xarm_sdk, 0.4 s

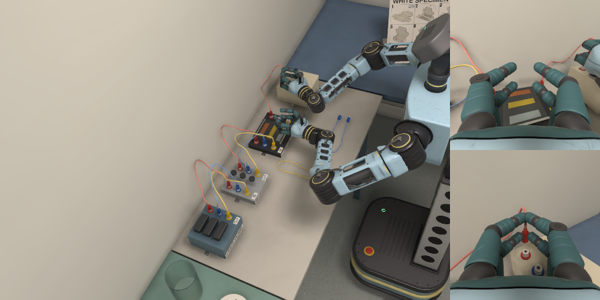R 665 -185 156, 84 -54 3, -54 -84 0, 0, tips 19 -3 130, 19 5 132, -19 11 130, -19 -10 130. L 591 45 137, 96 -27 -2, -27 -96 1, 26, tips 19 21 131, 19 -21 131, -19 -21 131, -19 21 131. Base. Camera 1 1263 1615, 38 -51 -77, -88 -45 -13
right.set_servo_cartesian([664.7, -184.5, 155.8, 7.4, -88.4, 140.2])
right.set_gripper_position(0)
right.move_thumb(18.7, -3.5, 130.2)
right.move_index(18.6, 5.5, 131.5)
right.move_middle(-18.6, 10.9, 130.0)
right.move_ring(-18.6, -10.2, 129.7)
left.set_servo_cartesian([590.8, 45.3, 137.2, 162.5, -88.9, 2.1])
left.set_gripper_position(194)
left.move_thumb(18.8, 21.0, 131.4)
left.move_index(18.6, -20.7, 131.2)
left.move_middle(-18.6, -20.9, 131.2)
left.move_ring(-18.6, 20.9, 130.9)
base.move(0.0, 0.0, 0.0)

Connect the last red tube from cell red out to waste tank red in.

right.set_servo_cartesian([665.3, -185.2, 153.9, 8.7, -88.5, 138.7])
right.move_thumb(18.6, 27.3, 107.4)
right.move_index(18.6, -38.6, 90.4)
right.move_middle(-18.6, -30.9, 95.3)
right.move_ring(-18.6, 30.2, 95.5)
left.set_servo_cartesian([589.7, 46.7, 138.9, 159.6, -89.1, 4.9])
left.set_gripper_position(192)
left.move_thumb(18.8, 21.1, 131.4)
left.move_index(18.6, -20.4, 131.2)
left.move_middle(-18.6, -20.4, 131.1)
left.move_ring(-18.6, 20.4, 130.8)
base.move(0.0, 0.1, 0.0)
